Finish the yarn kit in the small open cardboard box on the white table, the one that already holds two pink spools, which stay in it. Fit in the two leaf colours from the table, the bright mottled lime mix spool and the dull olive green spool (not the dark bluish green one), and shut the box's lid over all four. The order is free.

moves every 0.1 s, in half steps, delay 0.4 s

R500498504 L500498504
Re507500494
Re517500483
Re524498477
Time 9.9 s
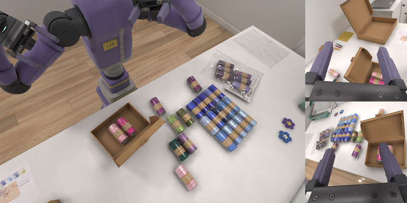C560 R444570321589529465456539419068e394610327 L502554334469507405412535532068e554590392

Re526496476
R501500503500500500486e526496478
R507506505502494505500e512500490
R515512506505490508500e499504504
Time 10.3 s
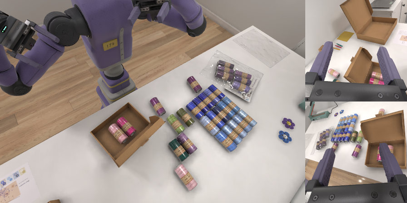C560 R444570321589529465456539419068e397610324 L502554334469507405412535532068e554590392

R527522508510484514500
R539532504513480518500
R555538491513484522500 L501500503
R567542476510492523500
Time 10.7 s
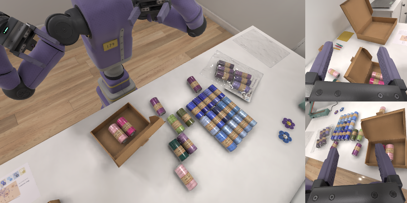C560 R446572321590532469458540419054e400610321 L502554334469507405412535532068e554590392

R577542467507500522500
R584540465501508520500
R576536475500510517500
R565534486499510515500e494436483
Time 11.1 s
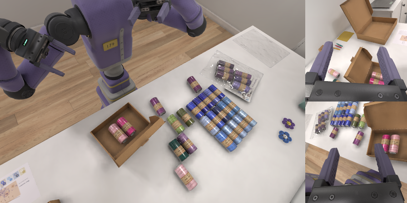C560 R460581317585550484460541418054e400610322 L502554334469507405412535532068e554590392

R563538492499510515500e534466466
R572546502498512516500e588506448
R580556513497514520500e623524446
R579564528493518523500
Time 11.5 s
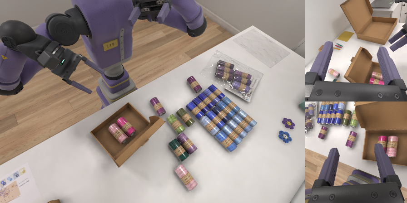C560 R476590311576562479449535422054e397597319 L502554334469507405412535532068e554590392

R567568538493522525500e622512476
R548570544489524524500e603496488
R533568542485522518500e583488495
R534558530482516502500e558500500
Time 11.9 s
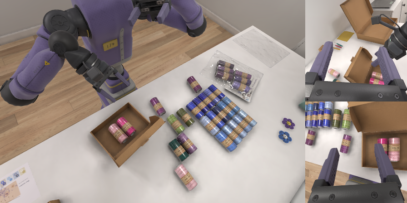C560 R491602313564571471437526427054e419600308 L503554334469507405412535532068e554590392

R541546516479508488500
R548540508483500483500
R555542506490498488500
R565552503496502500500
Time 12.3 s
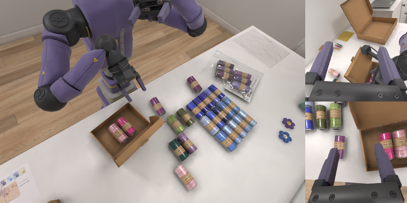C560 R501617321550574455424512436054e438600307 L503554334469507405412535532068e554589392

R575562500498506512500
R578564497500508517500
R578564493501508515500
R578564487501504509500e557522543
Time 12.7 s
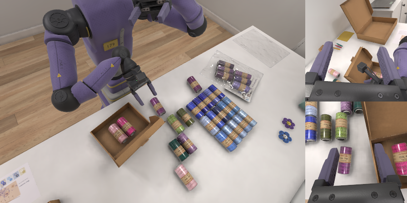C560 R513627321553567448424510436054e447606311 L502554334469507405412535532068e554589392

R575562483500502504500e551522545
R565556482501502503500
R549544482501502503500
R524522488
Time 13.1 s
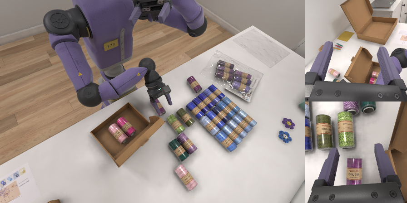C560 R531642319542572445420501440054e462610319 L503554334469507405412535532068e554589392

R505504498
hold
hold
hold
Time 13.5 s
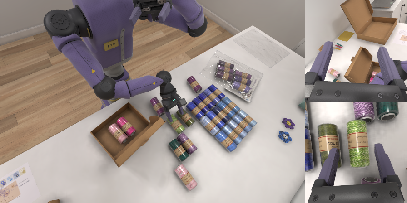C560 R542652315539573444419499441054e470612326 L503554335469507405412535532068e554589392

hold
R496498500
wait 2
R496502499
R498522495504500501500
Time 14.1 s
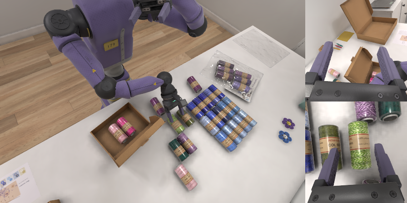C560 R542652315540573445419500441054e470612326 L503554334469507405412535532068e554589392

R497542490507500505500
R499544491507500505500
R500538494
R500534494
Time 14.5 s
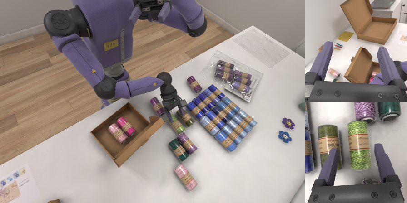C560 R543655314539575446419500441054e470613326 L503554335469507405412535532068e554589392

R502530494
R499518497
hold
hold
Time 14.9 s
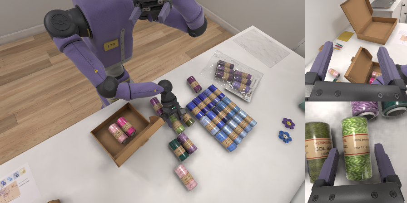C560 R543663313538577448419500441054e471615330 L503554334469507405412535532068e554589392

R497496501500502500460
R497498501500502500460
R497498501500500500460
R496498500500500500460
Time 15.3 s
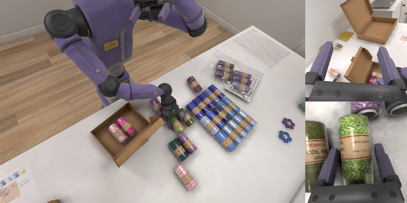C560 R543666312538577448419500441054e471616331 L503554334469507405412535532068e554589392

R496498500501500498490
R496498500501500498490
R497498501500500500490
hold
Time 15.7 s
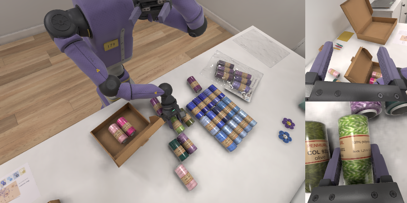C560 R544666312537577448419500442042e472616331 L503554335469507405412535532068e554589392

hold
hold
hold
hold
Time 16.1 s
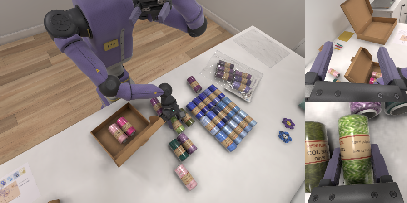C560 R544666312538577448419500442042e472616331 L503554334469507405412535532068e554589392

R496498500
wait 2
R492464505
R488430510
R477416515
R462422522499498502500
R437444536497496503500
R417470545495496507500
R404484549495494507500
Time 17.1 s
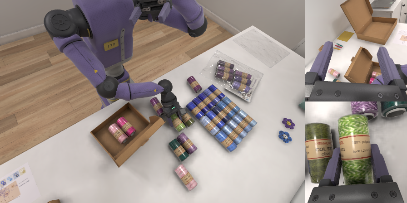C560 R541654314538576448419501442042e469613326 L503554334469507405412535532068e554589392

R402490549495494507500
R399492541495496509500
R395494529495496509500
R395498505495494509500
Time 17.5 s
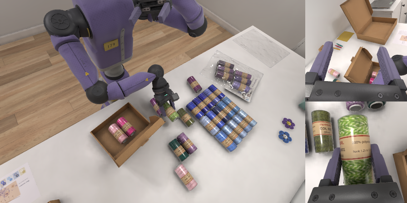C560 R528646322538576447421497439042e460613319 L503554335469507405412535532068e554590392

R396502482495494509500
R403508457495498513500
R413512437496502516500
R421512425499500515500
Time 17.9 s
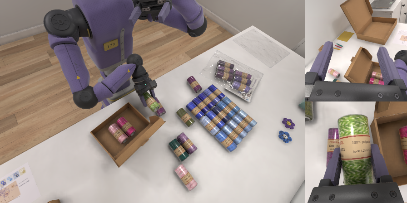C560 R506644330537576446424491435042e448614315 L503554335469507405412535532068e554590392

R427512421501496509500
R434510420498492499500
R437508423492490493500
R445506436493492495500
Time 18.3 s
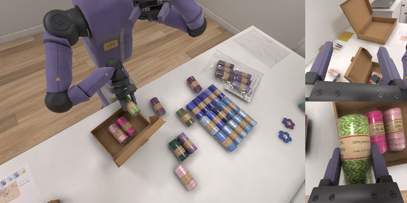C560 R486646319531577444427482434042e425608310 L503554334469507405412535532068e554590392

R460504453496496500500
R479502475
hold
hold
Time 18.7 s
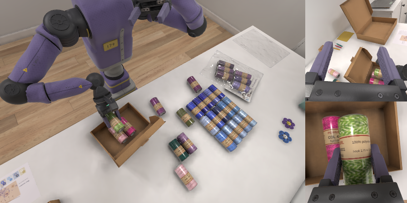C560 R472649302535576444431481431042e402597315 L502554334469507405412535532068e554590392

hold
R499498502
R500500500
R501508492494500504500
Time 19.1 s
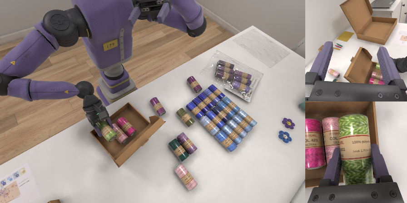C560 R468650297535575444431480430042e399596317 L502554334469507405412535532068e554590392

R503518482490500509500
R503524475487500512500
R505526476487500512500
R508524479489500511500
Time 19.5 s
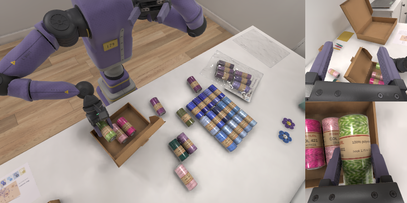C560 R468650296534575443432478430042e400596316 L502554334469507405412535532068e554590392

R508520486490500509500
R510512497
R514504509
R515502516503500497500
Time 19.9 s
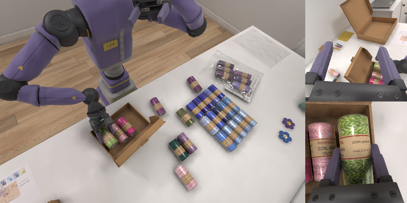C560 R469656290527572436434466433042e405600314 L502554334469507405412535532068e554590392

R515506516510498491500
R509520510520498482500
R501534503528500476500
R496548499533500474500
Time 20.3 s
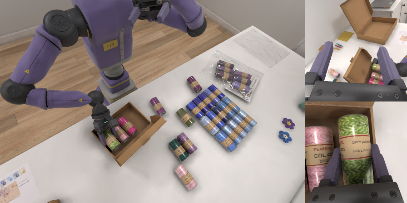C560 R472658290526571435435463434042e408603313 L502554334469507405412535532068e554590392

R502502494499500502510
R500502496
hold
L492496510
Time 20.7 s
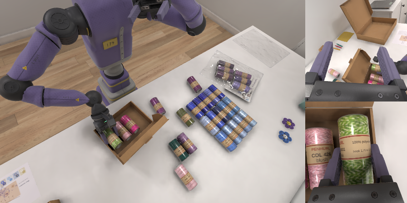C560 R473658291533572439433473431042e406602314 L502553335469507405412535532068e554590392

hold
R498502506504500500490
R499500504 L499498502
R499498504
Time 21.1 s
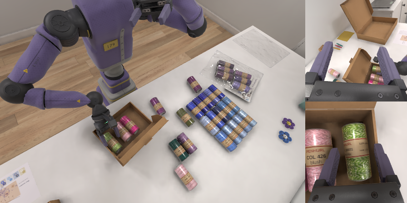C560 R473658290533571438433471432052e406602314 L503554334469507405412535532068e554590392

R499498502
hold
R500492506
R501470515501500498500
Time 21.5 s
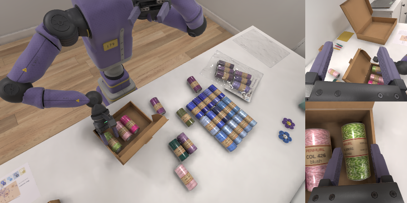C560 R473657290533572439433472431042e406602314 L502554334469507405412535532068e554590392

R510456530503500497470
R531470548509500493500
R551488562515500489500
R562498568518500487500
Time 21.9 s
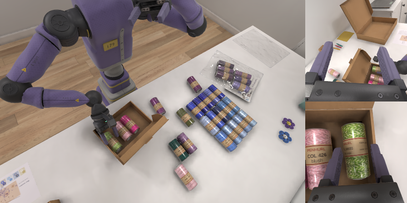C560 R473653292534572439433474431042e405600314 L502554334469507405412535532068e554590392

R563500571519500488500
R562500573519500488500
R556504566517500489500
R544520549512500492500
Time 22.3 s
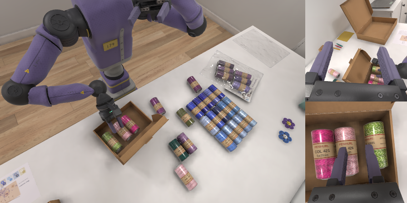C560 R485651305540575448431487429012e413604312 L502554334469507405412535532068e554589392

R530536528507500494500
R514548509
R503550497
R496540494
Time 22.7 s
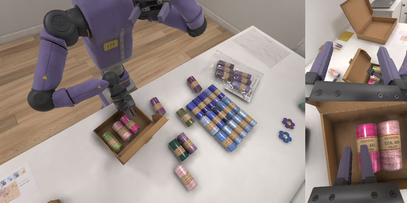C560 R495653316544578455430499429012e425611312 L503554334469507405412535532068e554589392

R494524498500498500538
R496512500
R497504501500500500500
hold
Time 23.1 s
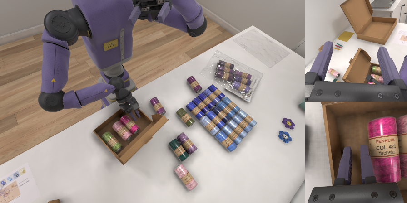C560 R498663317545578456430501428012e427616314 L503554334469507405412535532068e554589392

hold
hold
hold
hold
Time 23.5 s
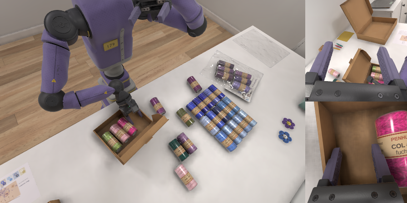C560 R497665317546578457430501428050e426616314 L503554334469507405412535532068e554589392

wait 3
R501498503
hold
hold
R496470505500500500496
R492442510
R493428512
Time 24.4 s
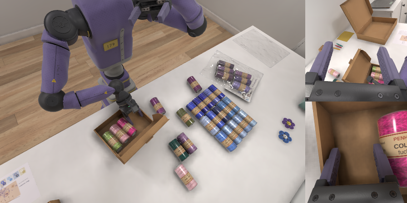C560 R497665317546578457430501428050e426616314 L502554334469507405412535532068e554589392

R503428516500502500500
R534446530501504496500
R567466543502506494505
R584478543504508495500e605510516
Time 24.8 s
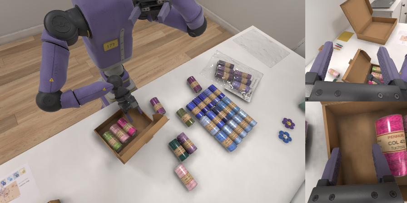C560 R496654318546578457431501428046e426613312 L502554334469507405412535532068e554589392

R588488538504508495500e600504523
R591498524503508493500e587504531
R593506509503508493500
R592512499503508493500
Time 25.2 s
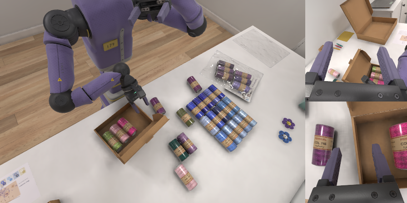C560 R511646326546578456427505432051e443613313 L503554334469507405412535532068e554589392

R593516492503506493500
R592518490505506493500
R587516490502506494500
R571512493502504494500
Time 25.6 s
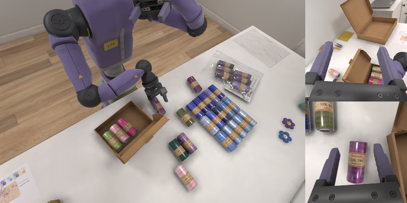C560 R532648328546577455423509437051e460614320 L503554335469507405412535532068e554589392

R552508494502502494500
R525504497
hold
R496498499
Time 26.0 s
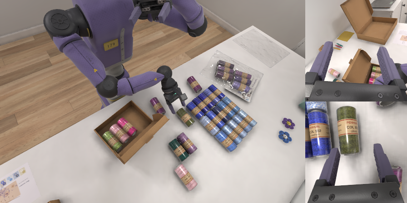C560 R549652326546577455421512440051e473612330 L503554335469507405412535532068e554589392

hold
R498502499
R502518494
R506534489
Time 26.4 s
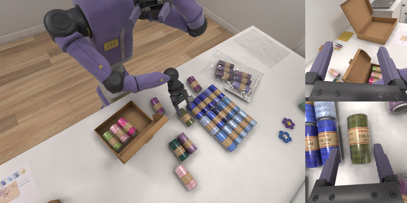C560 R553653325547576455421514440051e476611333 L503554335469507405412535532068e554589392

R506538489
R505536491499500497500
R504532495
R501528496
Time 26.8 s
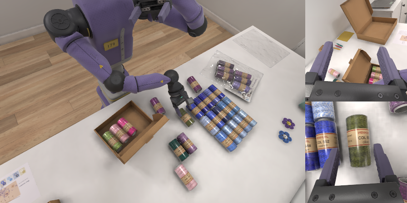C560 R554657324547576455421514440051e477612335 L503554335469507405412535532068e554589392

R499516497
hold
hold
R496496500500500500460
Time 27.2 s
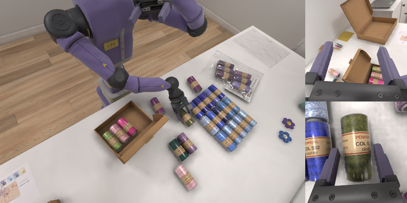C560 R556665322548576455421514440051e479614340 L503554335469507405412535532068e554589392

R496498500500500500460
R495498502500500500460
R495498502500500500460
R496498500500500500490
R496498500500500500490
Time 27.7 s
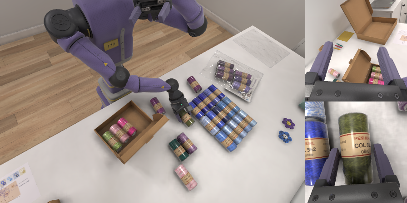C560 R556665322548575455421514440049e479614341 L503554335469507405412535532068e554589392

R496498500500500500490
hold
hold
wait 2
R492464503
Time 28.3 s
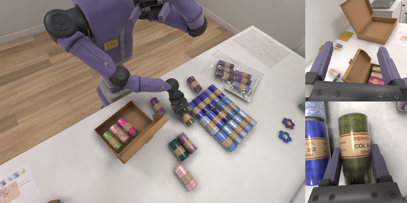C560 R556666322547576455421514440042e479614341 L503554335469507405412535532068e554589392

R485430507
R469416514
R453422523500498500500
R430452533499496504500
R410480541496494505500
R401494546495494507500
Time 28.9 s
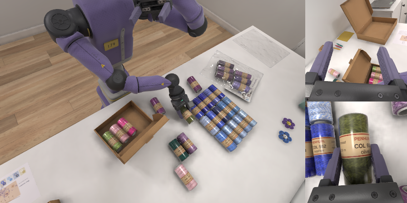C560 R553654324548575455421514440042e476612333 L503554335469507405412535532068e554589392

R397500547495494507500
R396502538495494507500
R394502526495492507500
R392502502495492507500
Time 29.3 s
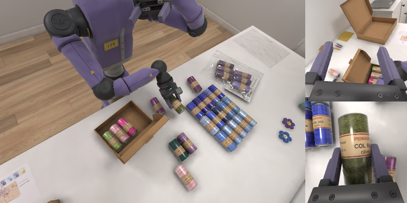C560 R535647332548575455424511436042e465615324 L503554335469507405412535532068e554589392

R395504477495494507500
R405506451497494507500
R418508433498496506500
R436506431497496503500
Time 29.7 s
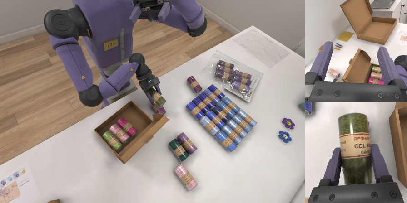C560 R510647337548576455428505431042e452617319 L503554335469507405412535532068e554589392

R455502444
R475500469
R491498490499500502500
hold
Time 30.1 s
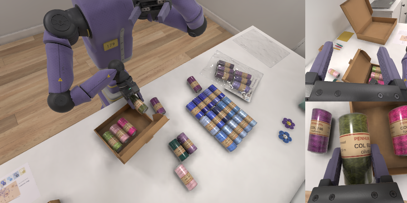C560 R495649325547576456430502429042e430612311 L502554334469507405412535532068e554590392

hold
R512516496
R521534489
R521538489
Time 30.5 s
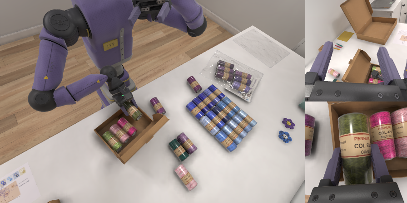C560 R492649321546577456430501428042e424609311 L503554334469507405412535532068e554589392

R516536491498500499500
R510534495
R506532496
R505532498
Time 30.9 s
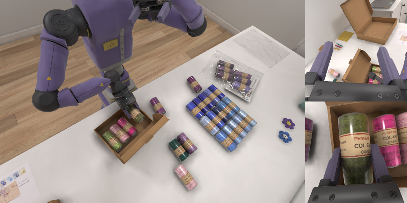C560 R496655318546577455430500428042e426611312 L503554334469507405412535532068e554589392

R503530497500500500510
R501518498500500500506
R499504502
hold
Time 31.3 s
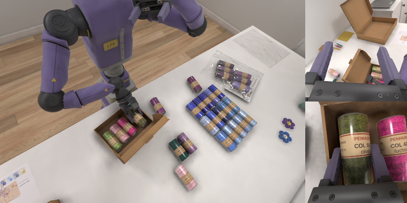C560 R498663317546576455430500428042e428614313 L502554334469507405412535532068e554589392

hold
hold
hold
hold
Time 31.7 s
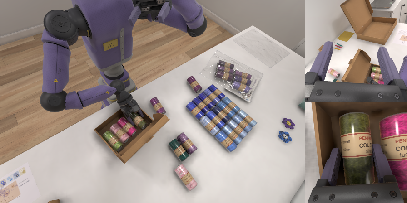C560 R498665317546576455430500428048e428615314 L503554334469507405412535532068e554589392

hold
hold
R493460506
R491422507
